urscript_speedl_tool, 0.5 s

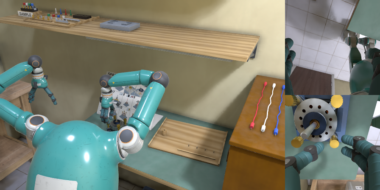R -195 819 1273, 0 100 -3, -39 -3 -92, 29, tips 0 -23 145, 12 23 146, -12 23 147. L -565 720 1312, 0 100 0, 98 0 -22, 126, tips 0 75 145, 12 -74 147, -12 -74 147. Camera 1815, 0 46 89, 100 0 0

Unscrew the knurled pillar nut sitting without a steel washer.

speedl(in_tool([-0.028, 0.027, -0.165, 0.07, 0.00, 0.00]), a=5) # right
rq_move(156) # right
set_thumb([0.000, -0.014, 0.000]) # right
set_index([0.000, 0.014, 0.000]) # right
set_middle([0.000, 0.013, 0.000]) # right
speedl(in_tool([0.000, 0.000, 0.000, 0.00, 0.00, 0.00]), a=5) # left
rq_move(0) # left
set_thumb([0.000, 0.000, 0.000]) # left
set_index([0.000, 0.000, 0.000]) # left
set_middle([0.000, 0.000, 0.000]) # left
